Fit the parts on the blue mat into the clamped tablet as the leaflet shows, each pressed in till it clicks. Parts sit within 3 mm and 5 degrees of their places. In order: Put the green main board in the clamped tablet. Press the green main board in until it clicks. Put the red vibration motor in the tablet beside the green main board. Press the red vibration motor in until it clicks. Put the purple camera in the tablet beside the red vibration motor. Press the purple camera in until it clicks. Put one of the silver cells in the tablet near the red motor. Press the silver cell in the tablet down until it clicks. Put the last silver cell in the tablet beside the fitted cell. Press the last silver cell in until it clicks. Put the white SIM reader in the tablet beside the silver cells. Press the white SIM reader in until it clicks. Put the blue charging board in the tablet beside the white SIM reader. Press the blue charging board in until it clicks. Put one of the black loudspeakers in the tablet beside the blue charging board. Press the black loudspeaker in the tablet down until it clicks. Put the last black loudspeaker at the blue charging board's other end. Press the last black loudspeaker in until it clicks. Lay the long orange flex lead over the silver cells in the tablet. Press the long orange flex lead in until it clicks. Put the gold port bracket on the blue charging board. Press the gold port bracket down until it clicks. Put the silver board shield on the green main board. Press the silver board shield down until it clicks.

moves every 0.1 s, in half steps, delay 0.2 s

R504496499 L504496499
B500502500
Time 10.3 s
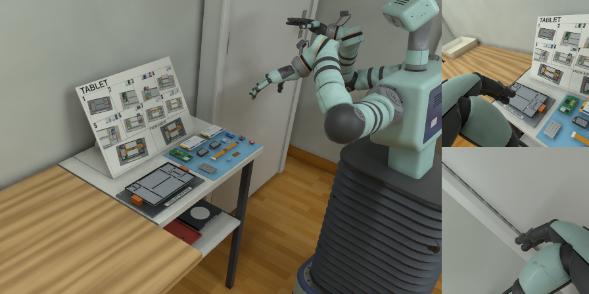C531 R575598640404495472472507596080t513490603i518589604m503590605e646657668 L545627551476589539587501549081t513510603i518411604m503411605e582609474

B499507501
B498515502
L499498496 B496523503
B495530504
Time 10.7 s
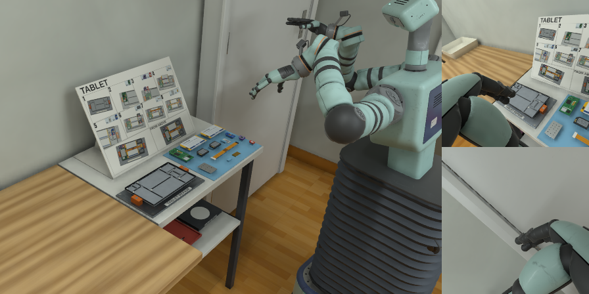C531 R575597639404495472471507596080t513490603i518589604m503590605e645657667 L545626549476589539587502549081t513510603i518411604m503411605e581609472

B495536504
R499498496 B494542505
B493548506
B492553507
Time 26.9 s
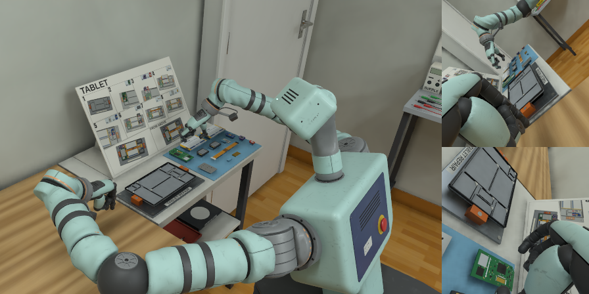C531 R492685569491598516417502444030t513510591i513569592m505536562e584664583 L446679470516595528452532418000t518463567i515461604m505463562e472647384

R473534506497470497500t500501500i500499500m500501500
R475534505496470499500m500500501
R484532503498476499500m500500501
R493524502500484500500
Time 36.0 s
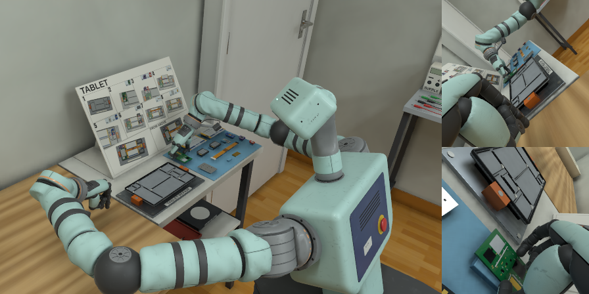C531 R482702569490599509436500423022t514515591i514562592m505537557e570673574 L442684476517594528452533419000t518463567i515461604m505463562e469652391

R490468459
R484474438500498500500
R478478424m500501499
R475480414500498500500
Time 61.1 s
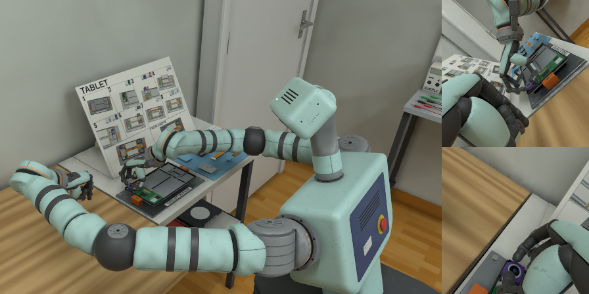C531 R450696513482595474418500558008t515524590i515553592m505537553e542667547 L428684482517595528452532419000t518463567i514460605m505463562e465652408

R504504501498496499500
hold
hold
hold
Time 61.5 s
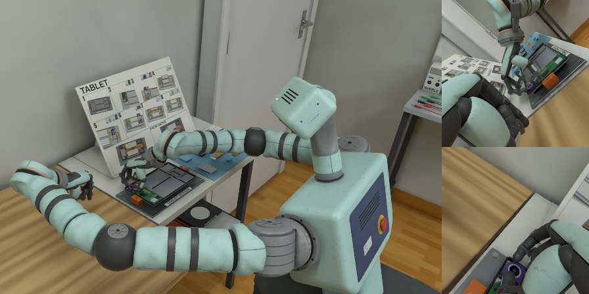C531 R450698514483594472416501555008t515524590i515553592m505537553e543668548 L428684483517595528452532419000t518463567i514460605m505463562e465652408

hold
R504496501
R505496504
hold
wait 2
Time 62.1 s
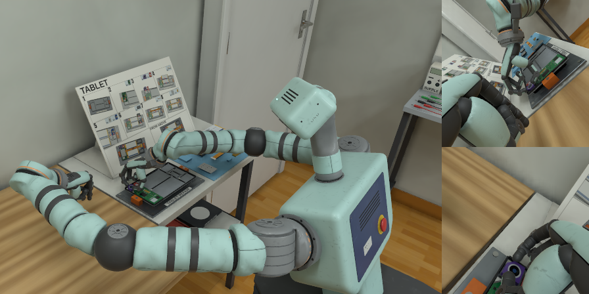C531 R450698514483594472416501554008t515524590i515553592m505537553e544669549 L428684482517595528452532419000t518463567i514460605m505463562e465652408

Rt500503499i500498499
R504494501t499500500i500499500
R504492501t500499500i500501500
R503490503t500498500i500502500 L509496505
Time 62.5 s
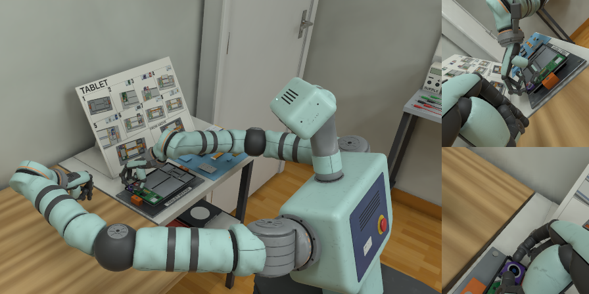C531 R450698514483594472416501554008t515524591i515553592m505537553e544669549 L428684482517595528452532419000t518463567i514460605m505463562e465652408

R509478511t500497500i500503500 L523498526
R516468522t499492501i499508500m500499504 L540500553
R529468547t497488501i498513500m500500505 L554504574
R542474570499502502500t498487502i498515502m500500505 L561506583
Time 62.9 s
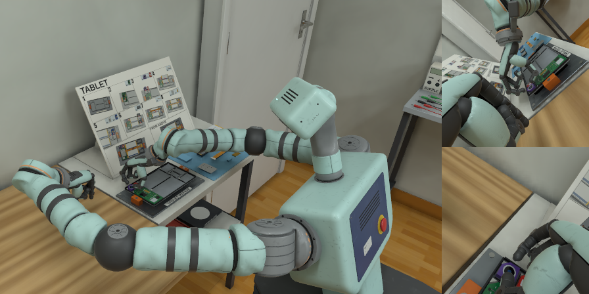C531 R451695516483594472416501554012t515521591i515556592m505537553e545667551 L431684487517595528452532419000t518463567i514460605m505463562e465653409

R549480581m500500505 L565510586
R550486586m500500504 L560514582
R550490586m500500503 L548522566
R552492586500502500500m500500502 L535526547
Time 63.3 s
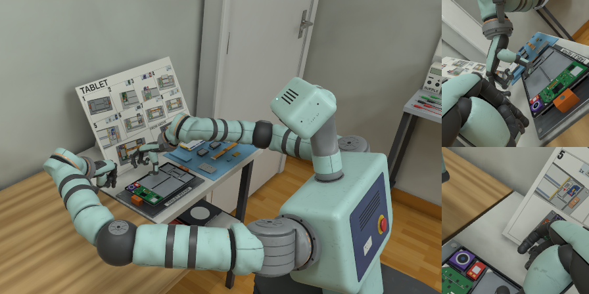C531 R458691529482594472417500555032t513509593i513570593m505537559e552667561 L442686503517595527452532419000t518463567i514460605m505463562e464655414

R552494586 L520526523
R549498587 L509522505
R549500587500502500500 L504518499
R550500586 L503516499
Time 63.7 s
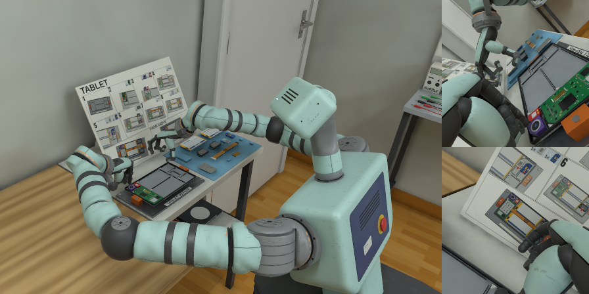C531 R469689549481594472417500556034t513507593i513572594m505537562e565668573 L449692514517595527452532419000t518463567i514460605m505463562e464659421

R550502586 L503514499
R549506587500502500500 L503520499i500499500
R546510584 L501524498
R544514579 L501528498
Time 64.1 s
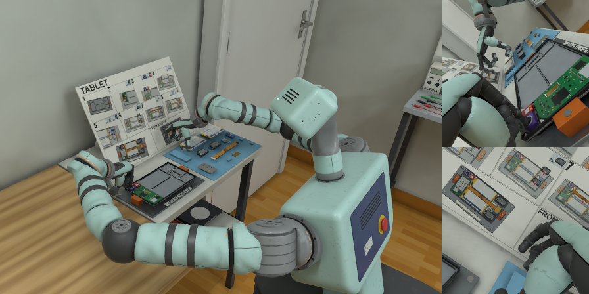C531 R480690568481594472418500557034t513507593i513572594m505537562e579669580 L450695514517594528452533419000t518463567i514460605m505463562e465661421

R537516569500502500500 Li500498501
R528516555 L502524501
R519518540 L502508501
R511516525 L501490498
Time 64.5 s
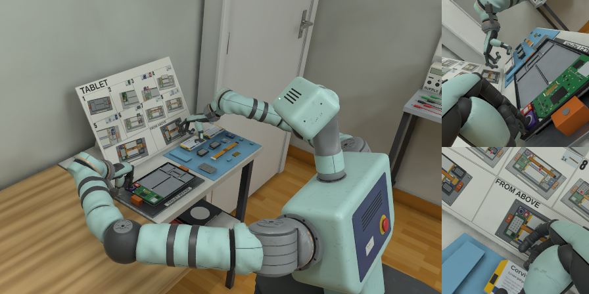C531 R490693586480594472418500558034t513507593i513572594m505537562e590670583 L450695514517594529452533419000t518463567i515460604m505463562e465661421

R505508510 L498472493i500499500
L495456488
L500464487i500501500
Li500501500
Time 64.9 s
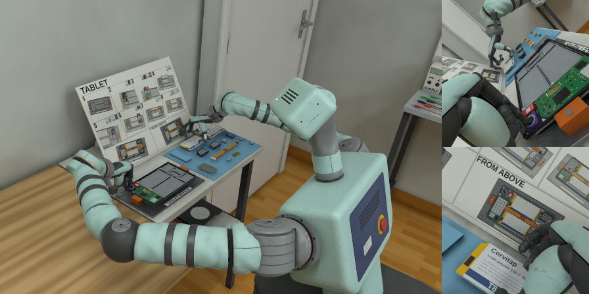C531 R492698592480594472418500558034t513507593i513572594m505537562e593671584 L449693514517595527452532419000t518463567i515459605m505463562e464660420

hold
hold
hold
hold
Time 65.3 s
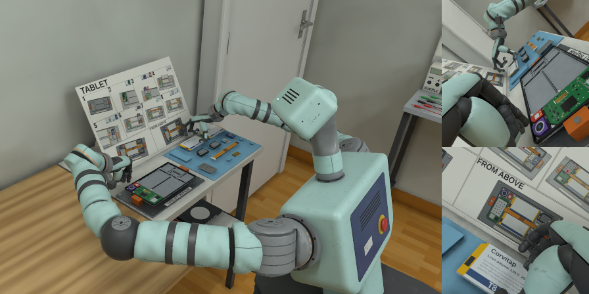C531 R493697592480594472418500558034t513507593i513572594m505537562e594671584 L449689512517595528452532419000t518463567i515460605m505463562e464658419

L501496496
R501498496
hold
hold
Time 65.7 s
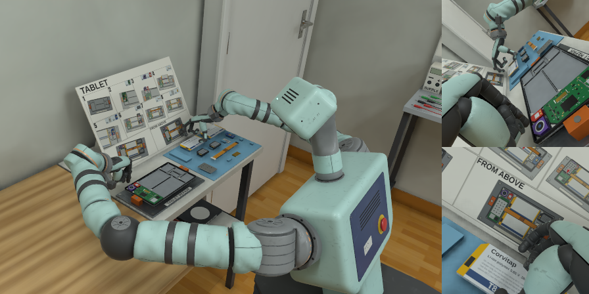C531 R493697592480594472418500558034t513507593i513572594m505537562e594671584 L448689512517595528452532419000t518463567i515460605m505463562e464658419

hold
R501506496
R501516496499502497500
R501518496
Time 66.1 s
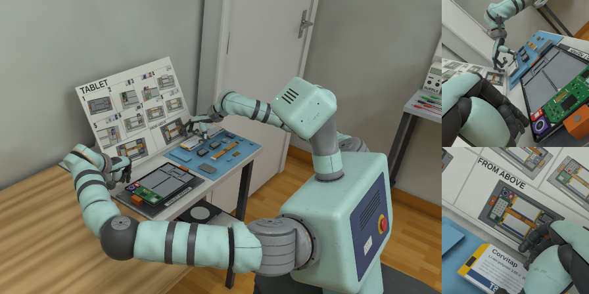C531 R492697592480594472418500558034t513507593i513572594m505537562e594671584 L448689512517595528452532419000t518463567i515460605m505463562e464658419

R501512498
R503504499
hold
hold
